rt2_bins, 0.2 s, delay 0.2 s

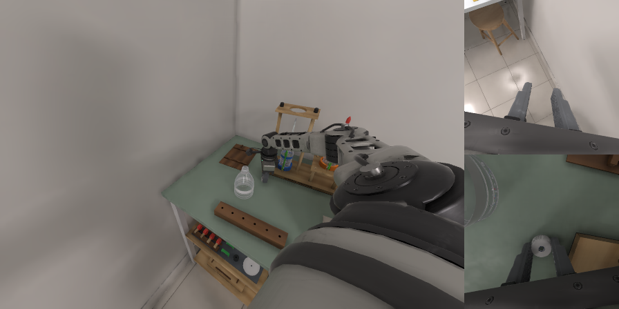R 389 -568 17, 0 0 -100, 66 -75 0, 29. L 236 503 383, 22 42 -88, 89 -46 0, 32. Base. Head -45 37. Camera 101 -61 579, 56 -56 -60, -71 -71 0

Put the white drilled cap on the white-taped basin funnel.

0 130 135 152 129 129 145 210 128 128 128 128 128 128 181 128 128 128 128 128
